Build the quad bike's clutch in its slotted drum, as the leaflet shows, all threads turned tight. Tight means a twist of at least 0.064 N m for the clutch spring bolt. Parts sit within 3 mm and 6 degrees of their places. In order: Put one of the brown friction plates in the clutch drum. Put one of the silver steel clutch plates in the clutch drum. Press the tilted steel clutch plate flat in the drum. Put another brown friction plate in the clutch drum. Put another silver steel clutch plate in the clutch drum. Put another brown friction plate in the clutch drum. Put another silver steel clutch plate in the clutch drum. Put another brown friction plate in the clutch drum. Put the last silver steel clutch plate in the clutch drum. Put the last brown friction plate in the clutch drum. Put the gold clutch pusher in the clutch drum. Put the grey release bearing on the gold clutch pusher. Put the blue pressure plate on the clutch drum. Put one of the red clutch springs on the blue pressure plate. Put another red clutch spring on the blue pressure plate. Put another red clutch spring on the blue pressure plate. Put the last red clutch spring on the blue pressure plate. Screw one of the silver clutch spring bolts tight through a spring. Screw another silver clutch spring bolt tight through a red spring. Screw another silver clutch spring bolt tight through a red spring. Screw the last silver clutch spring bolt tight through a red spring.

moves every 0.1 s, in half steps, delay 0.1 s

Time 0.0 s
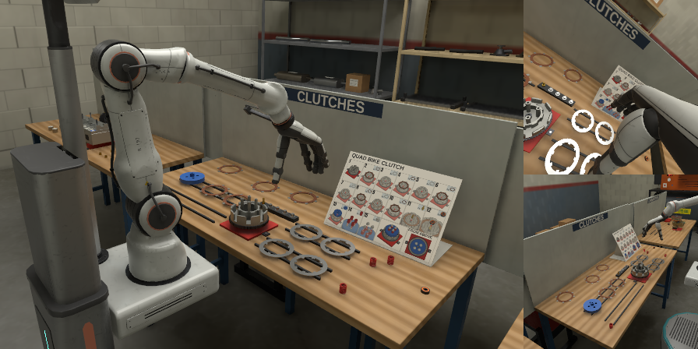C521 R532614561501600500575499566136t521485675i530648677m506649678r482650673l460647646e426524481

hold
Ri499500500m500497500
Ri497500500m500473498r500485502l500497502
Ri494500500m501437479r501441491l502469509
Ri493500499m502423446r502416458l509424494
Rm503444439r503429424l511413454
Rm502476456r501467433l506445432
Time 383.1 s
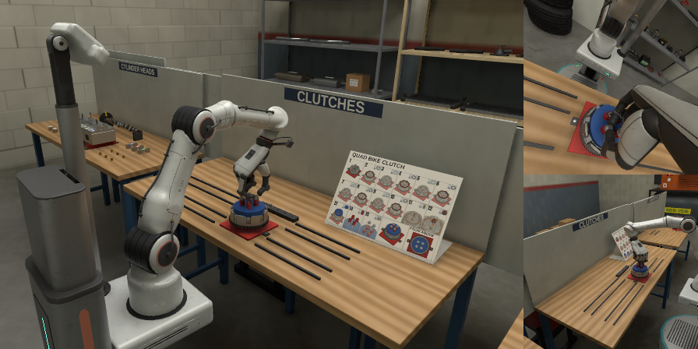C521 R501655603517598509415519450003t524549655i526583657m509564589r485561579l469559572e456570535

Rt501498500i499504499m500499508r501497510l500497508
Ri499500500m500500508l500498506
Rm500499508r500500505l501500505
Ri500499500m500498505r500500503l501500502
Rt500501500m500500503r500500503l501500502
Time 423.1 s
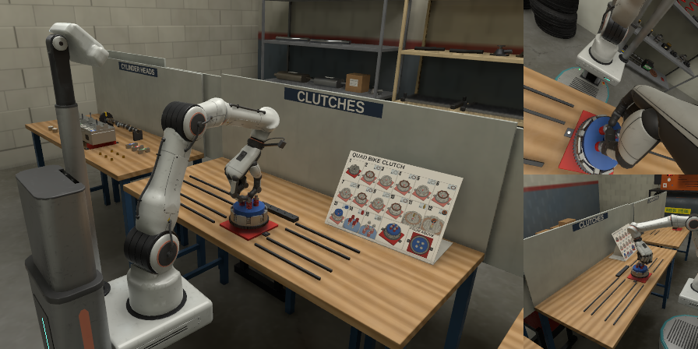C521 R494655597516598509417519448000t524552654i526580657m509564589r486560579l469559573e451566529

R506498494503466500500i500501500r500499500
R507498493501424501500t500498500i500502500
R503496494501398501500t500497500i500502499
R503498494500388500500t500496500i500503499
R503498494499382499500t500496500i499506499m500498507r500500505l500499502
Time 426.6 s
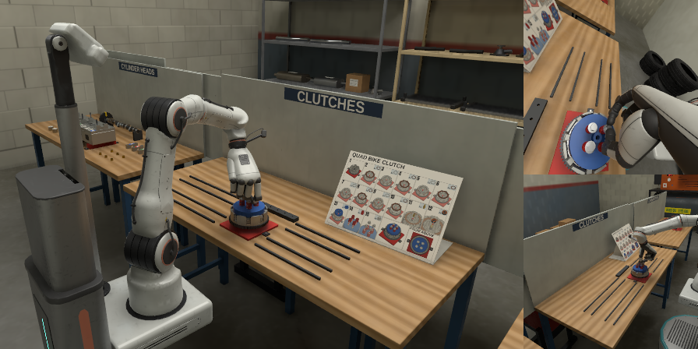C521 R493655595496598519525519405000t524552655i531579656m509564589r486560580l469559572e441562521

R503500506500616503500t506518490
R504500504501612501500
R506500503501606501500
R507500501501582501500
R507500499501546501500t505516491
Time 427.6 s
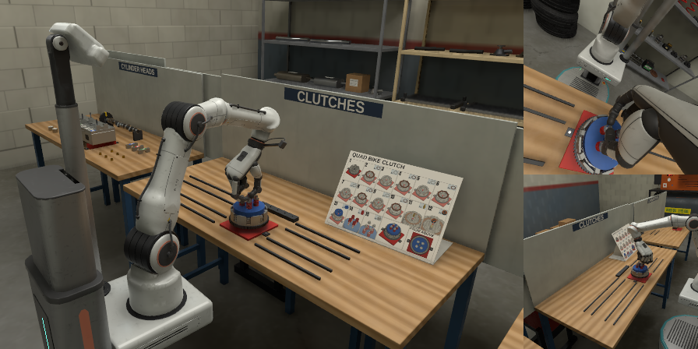C521 R494655596516598510418519445000t524552654i530580657m509564589r485561579l469559572e451566529

R501498496500386500500t500495500i501504499m500500501r500499500
R503500494499382499500i498505500m500499507r500500504l500500504
R503498494499382499500i496504500m500499508r501497508l500499505
R504498496499384499500m500500508r500498505l501497509
R504498496499382499500i497501500m500500508r500497508l501498505
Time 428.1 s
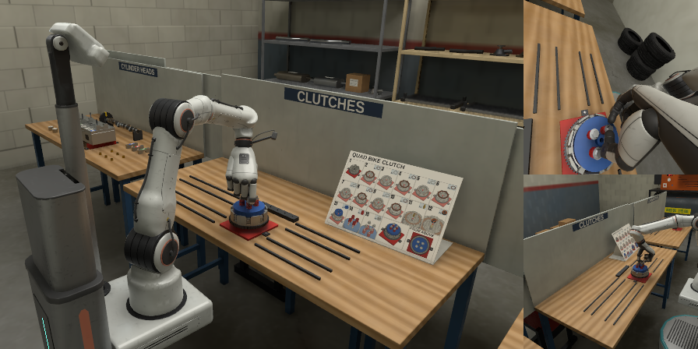C521 R494655596499598520503520402006t524547654i530586656m509563593r485561582l468559574e442563524

R504498496499382499500i498501500m500499508r500498507l500500504
R503496497500382500500i498500500l501500502
R501498499500384494500r500500503l501500502
R501498499499384482500
R497500500500392475500t501505500i500495500l501499502
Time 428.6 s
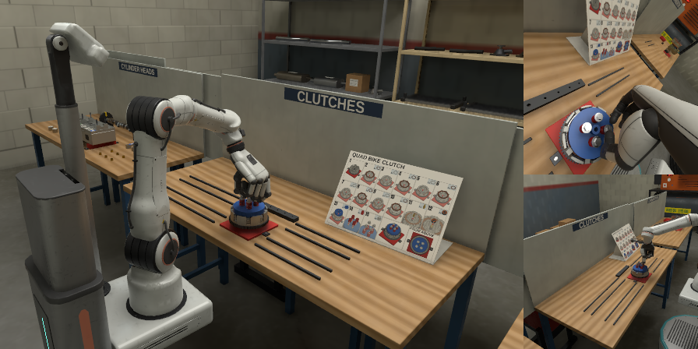C521 R494655595482598505593518469006t524547655i525587656m509561605r486557593l469557582e433558505

R496500499506402472500
R497502497510412476500i500495500
R499500496510438485500t500498500i501495500
R501498499506466494500t500501499i501497499
R501498499503488497500t501508496i502491495m500500497r500501497l500500498
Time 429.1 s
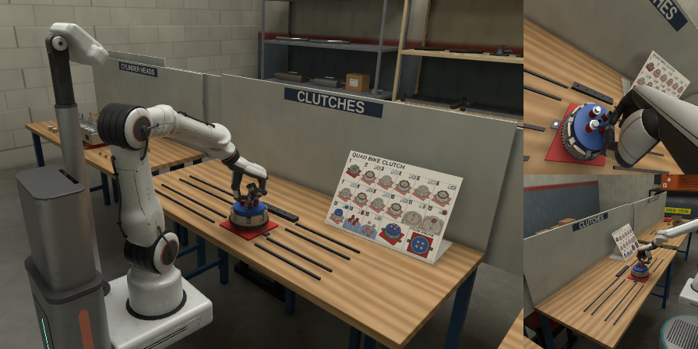C521 R495655595502600500586498551000t525550655i525583657m509561605r486557594l470556584e424559485

R499500499501508501500t502515493i503486491m500500495r500500496l501500496
R499500499499530504500t502516492i503485491r500500496
R500498500496548510500t502516493i503483491m500500495r500500496l501501496
R501498501494556514500m500500496r500500496l501501496
R501500501496562516500m500500496r500501496
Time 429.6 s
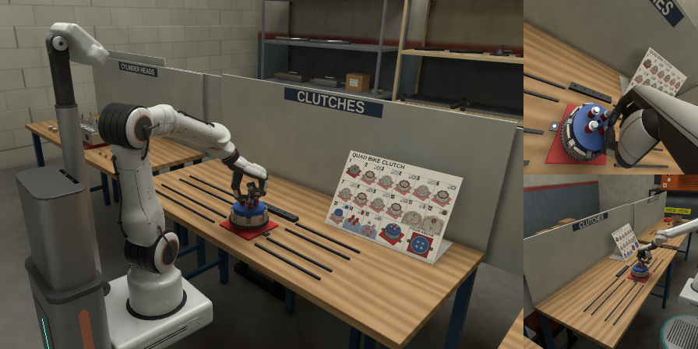C521 R495655595499600500593501538000t525553653i528581656m509562599r486557589l470556580e425559488

R501500501497580520500t502517491m500500496r500501496l500501497
R503500500500602525500m500500496r500501496l500501497
R500500500501614518500m500500496r500501496l500501497
R499500501500618506500m500501496r499501496l500501497
R497500503497616500500
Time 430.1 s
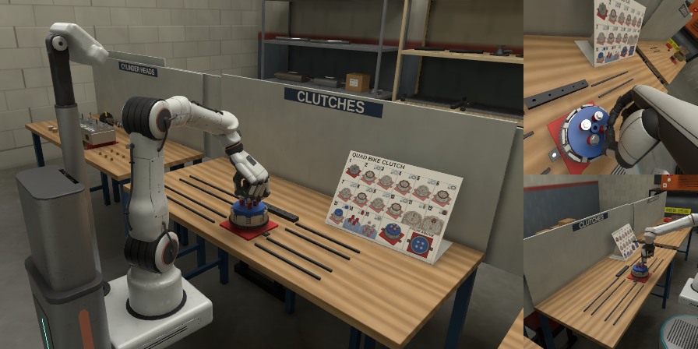C521 R494655594483598509588519457000t524552655i529579656m509562593r486558583l470558575e434559506

R499500504499616501500m500502498r499502498l500501499
R501500504499618501500
R501500504499616501500
R503500506500618503500
R504500504500616503500
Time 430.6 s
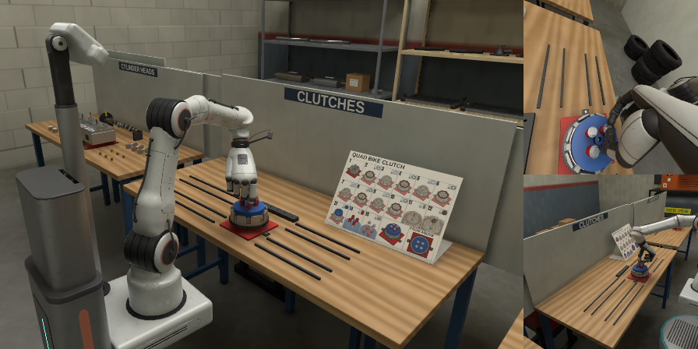C521 R493655596501598519501519402000t524552655i529580656m509564589r485560580l469559573e443563525

R504500504501612501500t505517490r500501499
R506500503501606501500
R507500501501576501500
R507500499501540501500t504515492i500485492
R507500496503518500500t501506497i499494497
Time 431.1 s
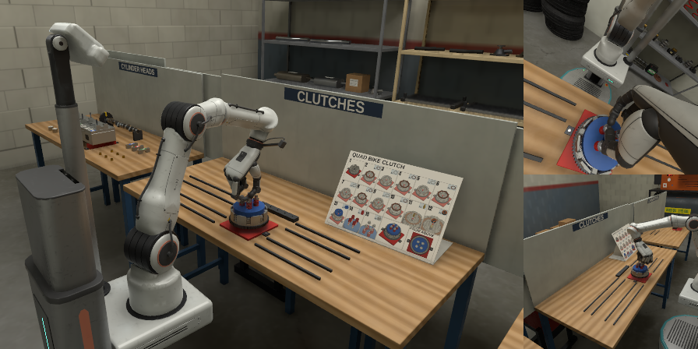C521 R493655597516598510422519440000t524552655i529580656m509564589r486560580l469559573e451566529

Rt500499500i500501500
hold
Rt500497500i501502500
Rt500496501i500502500
Rt500495500i500504500m500500501r500499501l500500501
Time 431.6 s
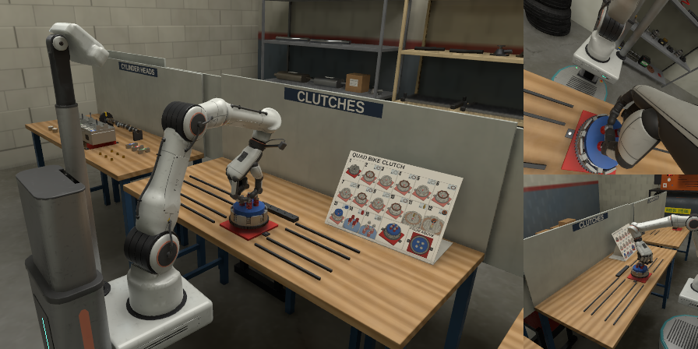C521 R494655596517598509415519451000t524551654i529582657m509564589r486561580l469559573e451566528

Rt500496500i498506500m500499507r500499502l500500504
Ri497505500m500499508r500497509l500499505
Ri497502500m500500508r500497507l501497508
Ri498500500m500500508r500499504l501497506
Rm500499507r500498504l501499503
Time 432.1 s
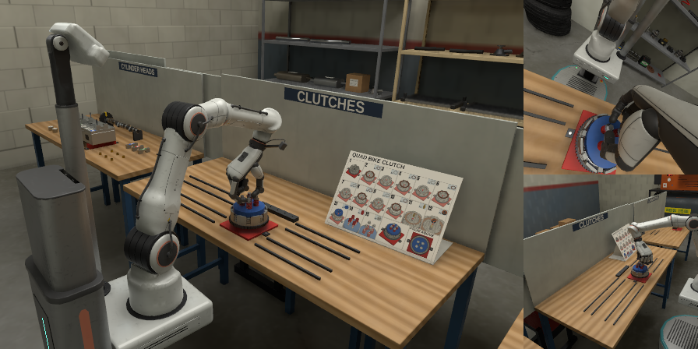C521 R495655596517598509415519451008t524546654i527588657m509563596r486558585l469558577e451566528

Rm500499505r500500503l501500502
Ri499500500r500500503l501500502
Rm500500501r500500503
R499498499500496500500i499499500r500501503l500499502
R499496496500464500500i500499500
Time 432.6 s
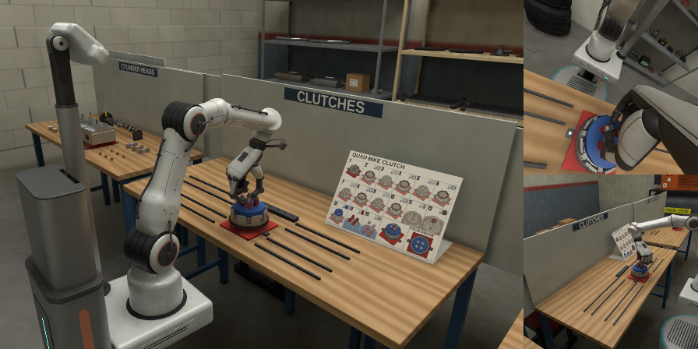C521 R494655596517598509415519451008t524546655i525588657m509562604r486556591l470556583e451566528

R499494493500422500500
R499494493500394500500
R500498494500386500500l501500500
R503498494500382500500
R503498494499380499500
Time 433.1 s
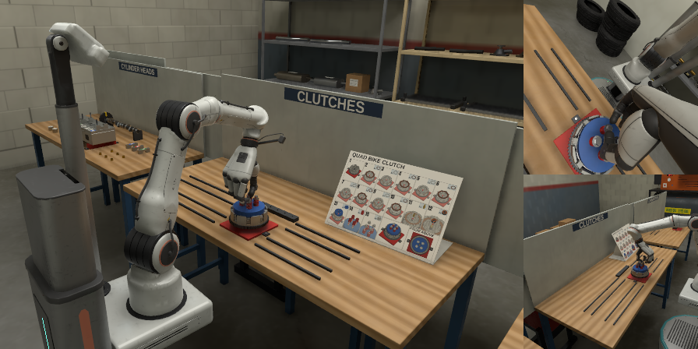C521 R494655596506598519469520407007t524546655i525587657m509562605r486557594l469555584e446565527

R504498496499382499500
R504498496499382499500
R504498496499382499500
R504498499501384499500
R503498500499384493500
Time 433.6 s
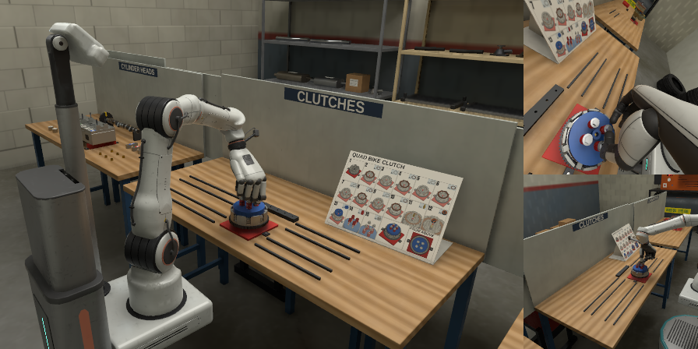C521 R494655595485598513570519432007t524546655i525587657m509562605r486557594l470555584e437560514

R501498499497384483500i500499500
R499500499502392476500t500505500i500495500
R497500497507400473500
R497500497510414476500i501495500
R499500499510444485500t501498500i501494500
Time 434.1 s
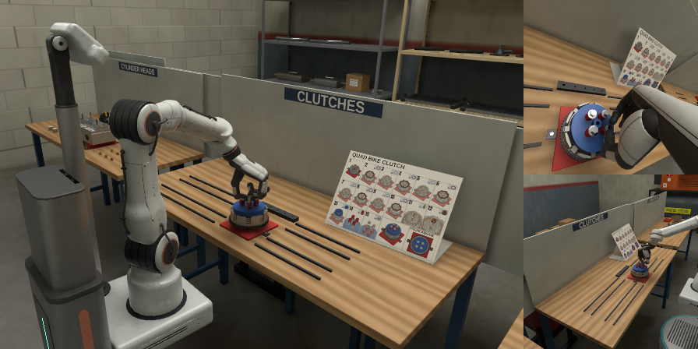C521 R495655595495600498596505528002t524549655i525584657m509562605r486557594l470555584e427558492

R500498497507470493500t500497500
R500498500503492497500t501503498i501496497r500500499l500500499
R499502499501512501500t501512495i502490493m500500496r500500496l500501497
R499500499499534507500t502518492i503484489m500500495l501500496
R500498500496550513500r500500496l501501496
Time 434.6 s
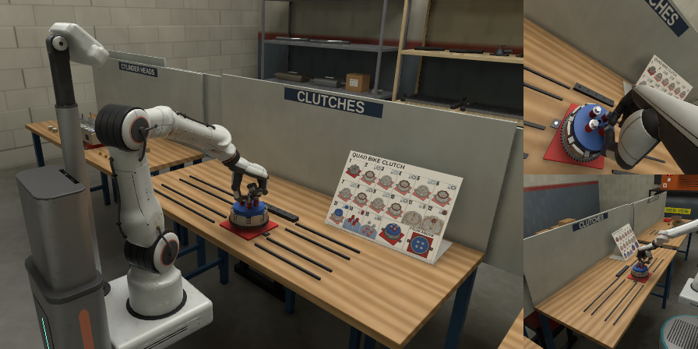C521 R495655595503600501585497552000t525550654i526580657m509562605r486557593l470555584e424559485

R500500500494556514500t502516493i504483491m500500495r500500496l501501496
R501500499496564516500m500500496r500500496
R501500499498586521500m500500496r500501496l500501497
R499502501501604524500t503518491m500500496r500501496l500501497
R499502501501612516500
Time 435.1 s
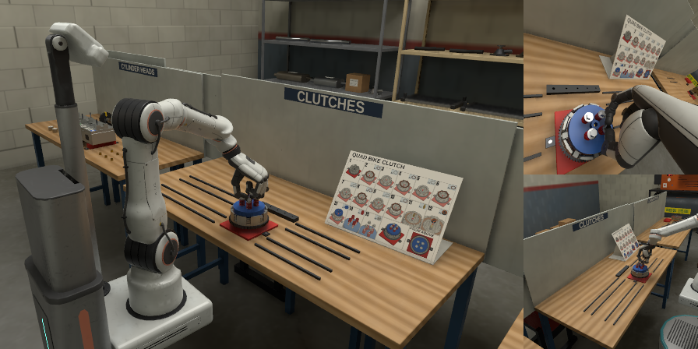C521 R494655594488599503599512492000t523551655i537576655m509562596r486557586l470557577e430558499

R497500500499616504500t506518490i492488493m500500496r499501496l500501497
R497500503497616500500t507519489m500501496l500501497
R496502501497616503500
R494502500499616504500t506519489m500502498r500502498
R496502504499616501500
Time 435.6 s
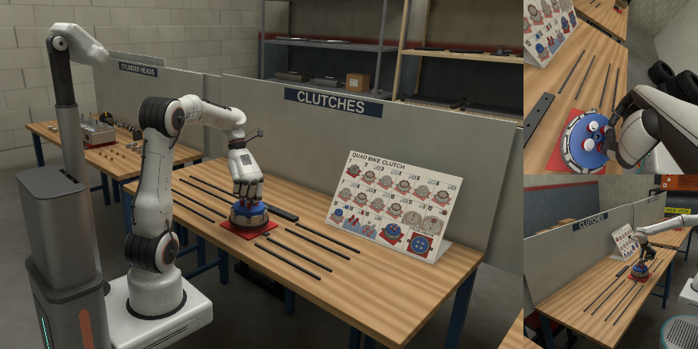C521 R494655595494598518538519410000t523551655i526579656m509563590r486559581l469559573e440561519

R497502506499618501500
R499502504500616503500
R500502506501610501500
R501502504501600501500
R503502503501568501500
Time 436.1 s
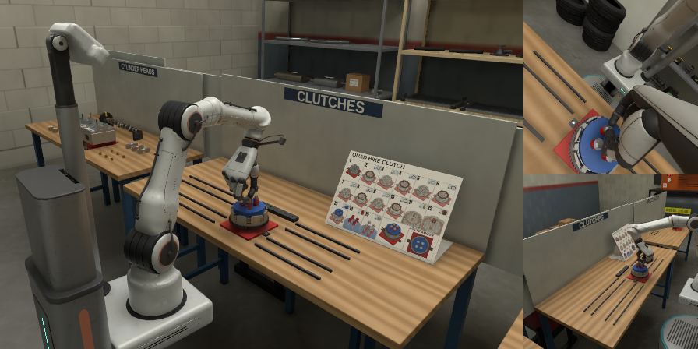C521 R494655596513598514437519425000t524551655i526579656m509564589r486560580l469559573e449566529

R504502501501534501500t504514492i502489494
R503500500503510500500t502505497i501496498
R504500499503488500500t500499500i500501500
R504498496501450501500t500498500i500501500
R503498494501412501500t500497500i500502500
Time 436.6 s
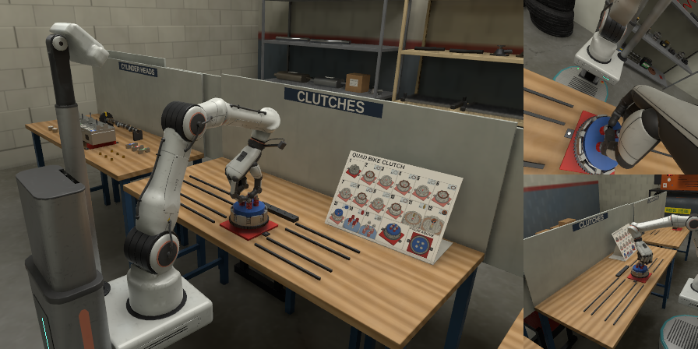C521 R494655596516598510418519447000t524551655i526580656m509564589r486560580l469559573e451566528

R503498494500392500500t500496500i500502500
R503498494500386500500t500495500i499506500m500499502r500499502l500499502
R503498494500384500500t500497500m500499508r500496504l501497504
R503498494499380499500m500497511r500498508l501497508
R504498496499380499500i500501500m500498511r500499506l500499505
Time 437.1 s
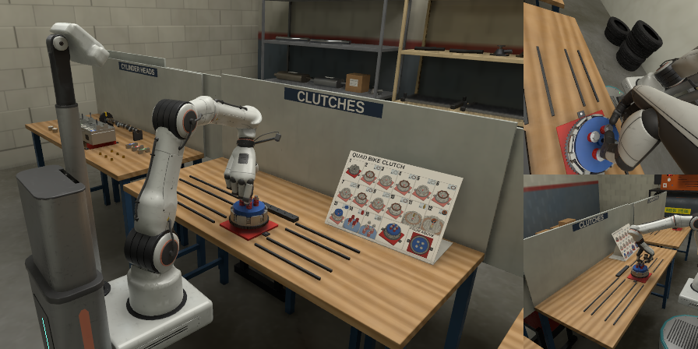C521 R494655596500598520497520402007t524546655i525586656m509563592r486558582l469558574e444564525

R504498496499384499500m499500507r500500504l500500503
R506498497501384499500t500501500m499500503r500500503l501500502
R504498499501384499500m500501503r500500503l501500502
R501498499499382490500r500500503l501500502
R500498500499384479500t500502500i500498500r500500504l500500504
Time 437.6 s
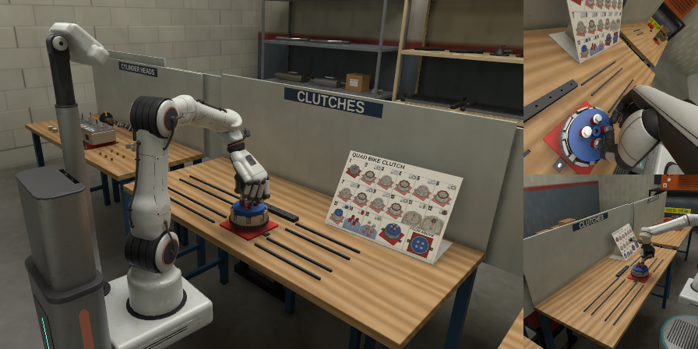C521 R494655595482598508587520455007t524546655i525588657m509561603r486557590l470556581e435559508

R497500500503392475500t500505500i500495500
R497500497507404473500
R497500497509422477500t500504500i501495500
R499498499507448487500t500498500i501495500
R501498499506472494500t500499499i500498499
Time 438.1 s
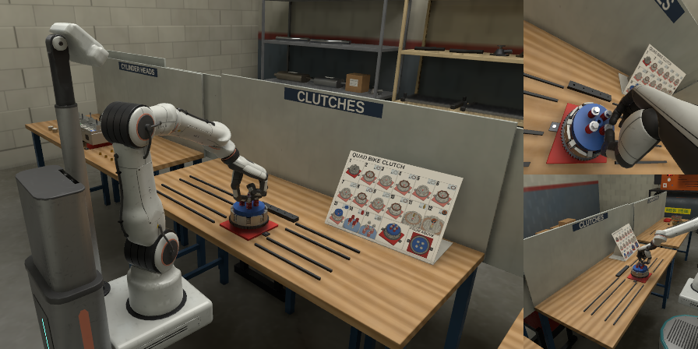C521 R495655595499600499592501539001t524550655i525583657m509562605r486557594l469556585e425559487

R501500499504488499500t501506496i501493495m500500498r500500498l501500498
Rt502514493i503487492m500499495r500500496l501501496
Rt502517492i503484491r500500496
Rt502513494i503486493m500500495r500500496l501501496
R500500500500510503500t502515493i503485492m500500495r500500496l501501497
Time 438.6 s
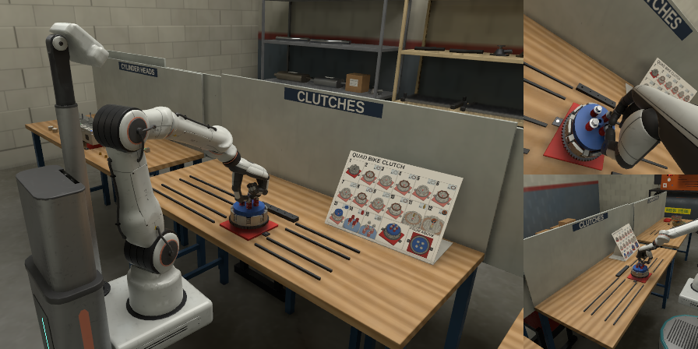C521 R495655595503600502582496557000t525552653i526580655m509561601r486557590l470557581e423559484

R500500500496534507500t501511495i502488494r500500496l501501497
R499500501493554513500t502513494i501487493m500500496r500501496l500501497
R500500500494562514500t502515493i501485492m500500496r499501496l500500497
R501500499496570516500t503516492i503484491m500500496r499501496l500500497
R501502499497590523500m500501496r499501496l500501497
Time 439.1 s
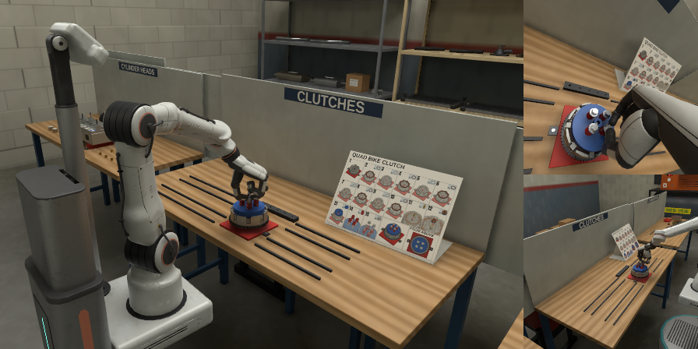C521 R495655595496600499595504531000t524552654i526580656m509562595r486558585l470558577e427558491

R501502499501608524500l500501497
R499502499501616513500m500502498r500502498
R497500500499616504500
R496500501497618503500
R497500503499616501500m500501499r499502499
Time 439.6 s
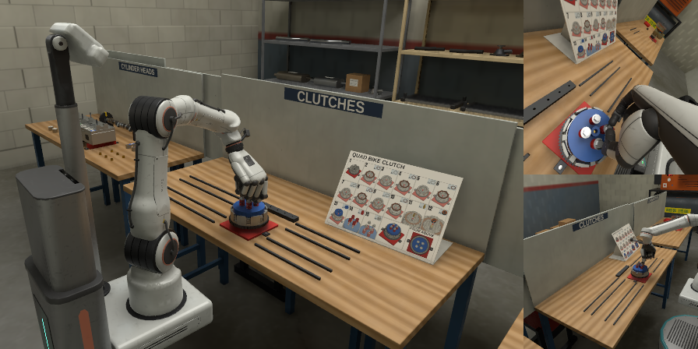C521 R494655595485598512579519442000t524552655i526580656m509563590r486559580l469559573e436559512

R499500504499616501500
R500500503499618501500
R501500504499618501500
R501500504499616501500
R504500504501610501500
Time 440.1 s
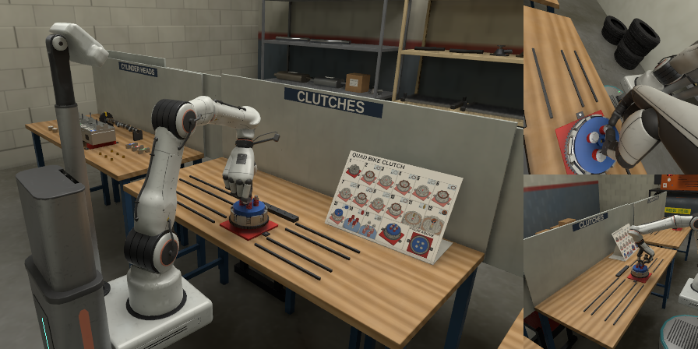C521 R493655596507598518472519406000t523552654i526580656m509564589r485561580l469559573e446565528

R506500503501598501500
R504500501501566501500
R504500499501532501500t503512494i502489495
R506498497503510500500t501504498i501497498
R504498496503486500500t500499500i500501500
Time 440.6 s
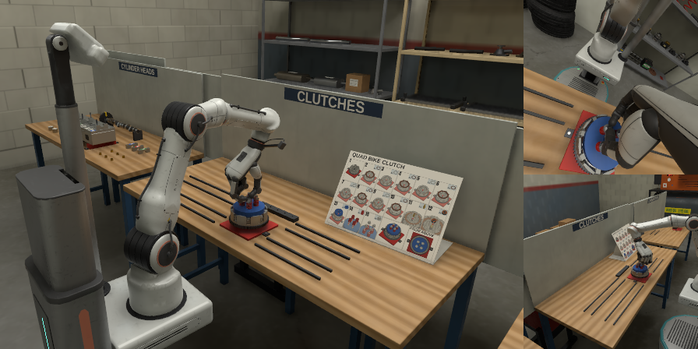C521 R494655597516598509417519448000t524552654i526580656m509564589r485561580l469559573e451566529

R504498493503444500500t500498500i500501500
R504496493501410501500t500497500i500502500
R501496496500394500500t500496500i500502500
R501498496499386499500t500495500i499505499m500499503r500499502l500499502
R503498494499382499500i499505500m500498509r501496505
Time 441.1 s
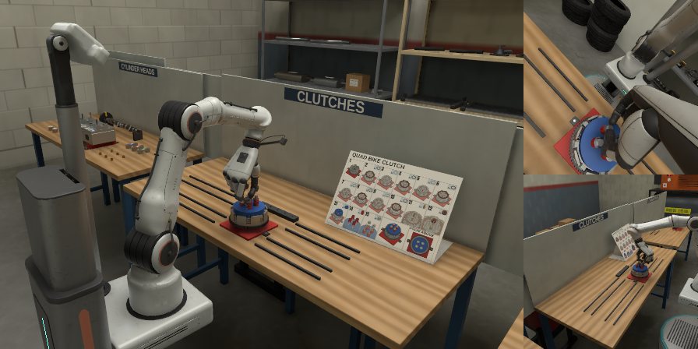C521 R494655596508598518458520411003t524550654i526583656m509564589r485561580l469559573e448565528

R503498494499382499500i499503500m500497510r500497509l501497507
R503498494499382499500i500501501m499498510r500500506l501499505
R504498496499384499500t501500500m499500503r500500504l501499503
R506498497500382500500m500500503r500500503l501500502
R504498499501384499500m500500503l500500504
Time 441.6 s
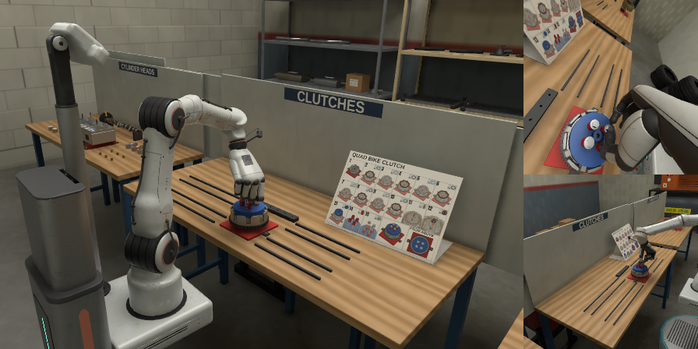C521 R494655595487598515561519424007t524546654i525588657m509561601r486558588l469557579e438560516

R501498499500384489500m500500503r500500503
R499498499499386479500t500502500i500497500m500501504r500499504l501499504
R497498500502396473500t500505500i500495500
R499500499509406472500i500495500
R497500497510424479500i501494500
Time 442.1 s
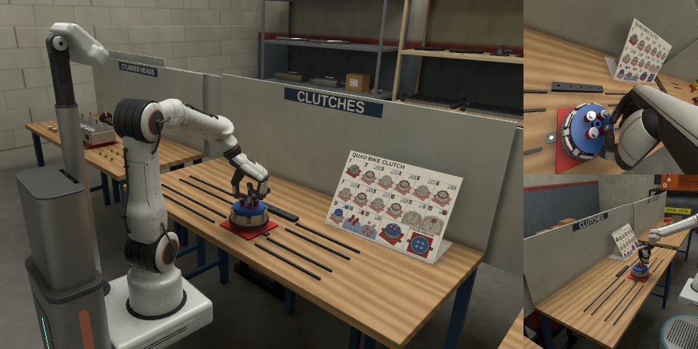C521 R495655595492600498598508518004t524548654i525585657m509562605r486557593l470555584e429558495

R499500496509450489500t500498500i501494499
R500500500504476496500t500498500i500499499
R500502500503496500500t501504498i501494496m500500498r500500498l500500498
R497502500500516503500t501512494i502489493m500499495r500500496l500500496
R499500499497538508500t502517492i503484491r500500496l501501496
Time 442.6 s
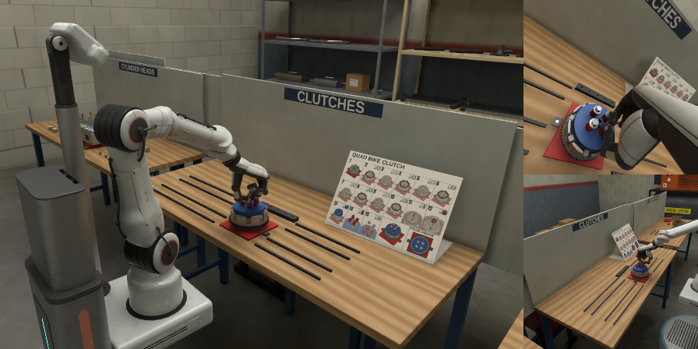C521 R495655595503600502584497555001t524549654i526581656m509562605r486557593l470555584e423559484

R500500500494552511500m500500495r500500496l501501496
R500500500494558514500t502515493i503483491m500500495r500500496l501501496
R501500499496570518500r500501496
R501500499498592524500m500500496r500501496l500501497
R500500497500608523500t502516492m500500496r500501496l500501497
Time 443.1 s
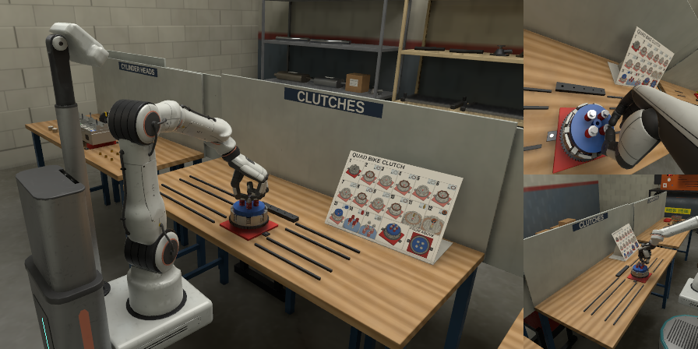C521 R494655595491600500599509509000t524552654i526580656m509561597r486557586l470556578e429558495

R499500499501616513500
R496500501499618504500m500500496r499501496l500501497
R496500501497618500500
R497500503497618500500t503517491m500501497r499502498l500501498
R499500504499618501500
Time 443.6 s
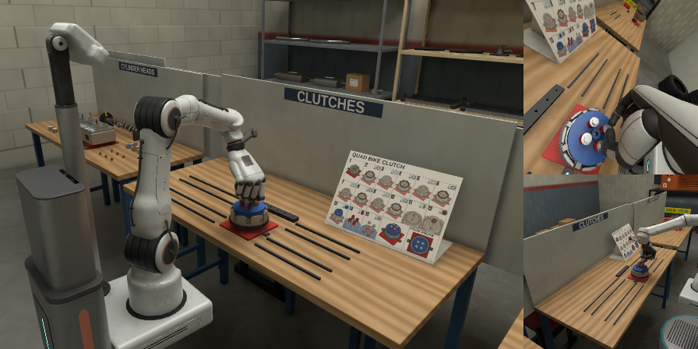C521 R493655595488598515564519425000t524552654i526579656m509562592r486558582l469558574e438560516

R500500506499618501500m500502498r500502499l500501499
R501500504499618501500
R503500506501616501500
R504500504501610501500
R506500503501598501500
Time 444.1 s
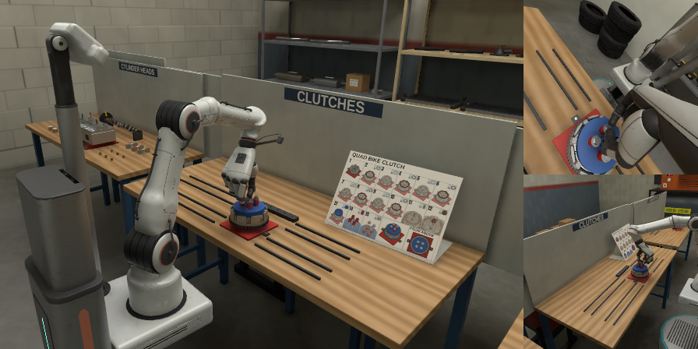C521 R493655596510598516451519415000t524552654i526580656m509564589r486560580l469559572e448566529

R506500500501564501500
R506500497501532501500t502511494i502489494
R506500497t500503499i500497499
Rt500499500i500501500
Rt500498500i500501500
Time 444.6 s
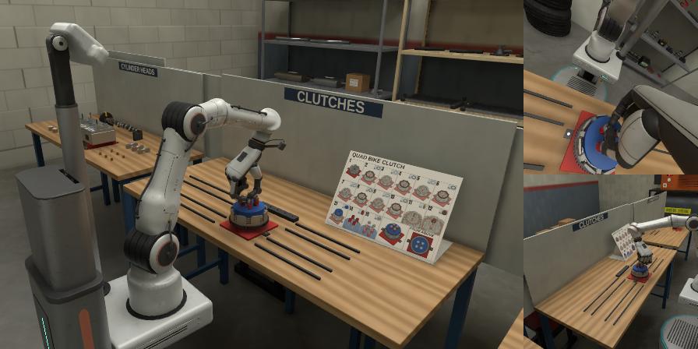C521 R494655597516598509415519450000t524552654i526580656m509564589r486560580l469559572e451566528

Rt500497500i500502500
Rt500496500i500502499
Rt500495500i499506499m500499504r500499502l500499502
Ri499506500m500498509r500496505l501496504
Ri499504501m500497511r500498508l501498506
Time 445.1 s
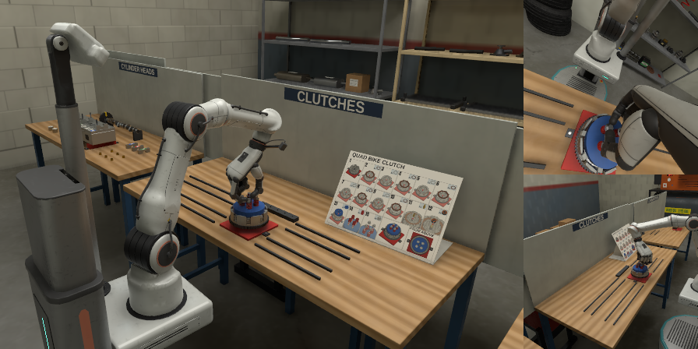C521 R494656597516598509415519450004t524548654i526584656m509563590r486560580l468559573e451566528

Rm499499510r500499506l502497506
Ri500499500m499500507r500500504l501499507
Rt501500501m500500503r500500503
Rm500501503r500500503l500501504
Rr500500503l500500502
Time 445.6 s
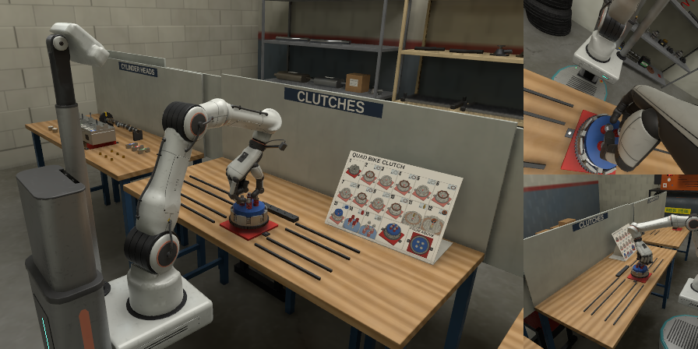C521 R494656597516598509415519450008t524545654i525588657m509561603r486557589l470555581e451566528

Rr500500503
R499498496500488500500r500500503
R499496496500448500500t500501500
R500494494500412500500
R500496494500398500500
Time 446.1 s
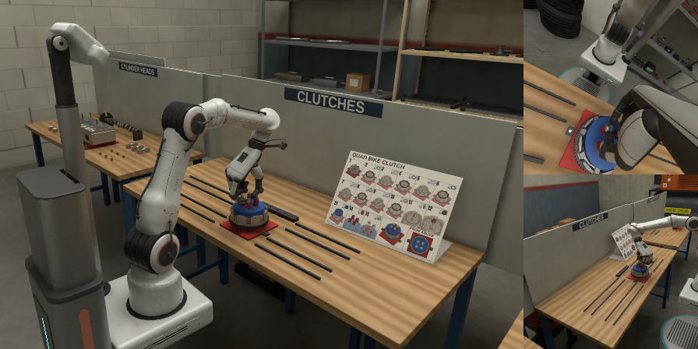C521 R494655596514598512425519436008t525546655i525588657m509562605r486557594l469555584e451566529

R501498493500396500500
R503498494499394499500
R503498494499396499500
R501498496499398499500
R504498496500396500500
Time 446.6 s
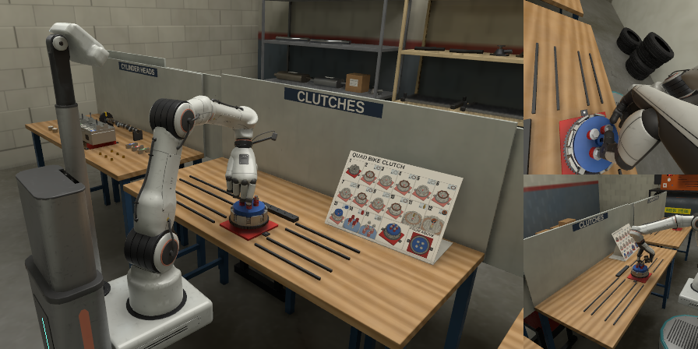C521 R494655596499598519502519402007t525546655i525588657m509562605r486557594l469555584e443563524

R506498497500398500500
R504498499501396499500
R501496499501396499500
R501496499500396494500
R501498499500400483500
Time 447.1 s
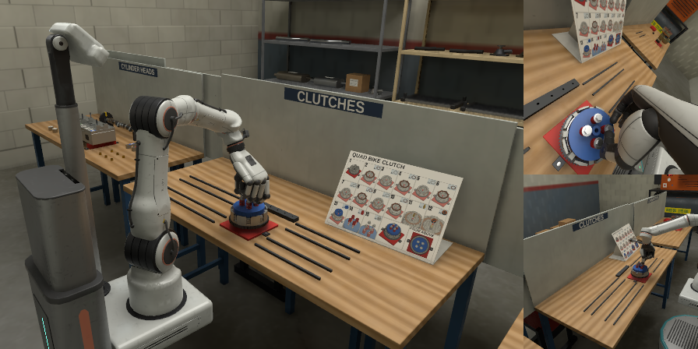C521 R494655595482598507588520456007t525546655i525588657m509562605r486557594l469555584e435559508

R499500499503400475500t500503500i501496500
R496500499507404470500t500504500i501495500
R497502497511414475500t500504500
R499500499510438485500t500504500i500495500
R500498500506466494500i500495500
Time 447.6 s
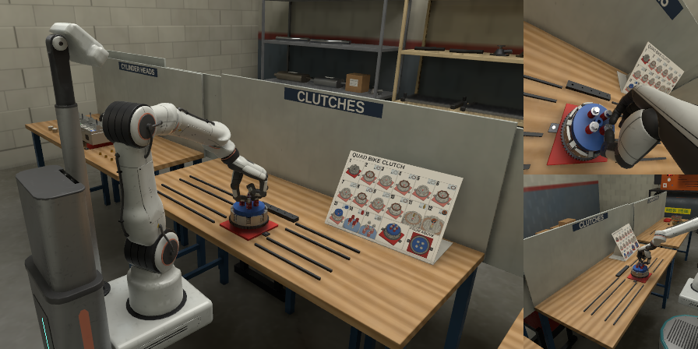C521 R495656595499600498593502536003t525549655i526584657m509562605r486557594l469555584e425559487

Rt500503500i500501500
R499502501501500501500t500503497i501496497r500500499
R499502501501500501500t502514492i503486492m500500496r500500496l501501497
R500502500500502503500t503523486i505477486l501501496
R500502500497532508500t503521489i504479488m500500495r500500496
